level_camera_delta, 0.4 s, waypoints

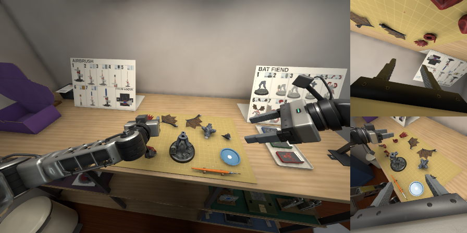R 233 254 244, -59 71 39, 55 0 84, 85. L -111 331 372, 0 39 92, -100 6 -3, 66. Base. Head 0 40. Camera 453, 0 64 76, 100 0 0

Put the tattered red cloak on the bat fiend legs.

L452568574475497506500
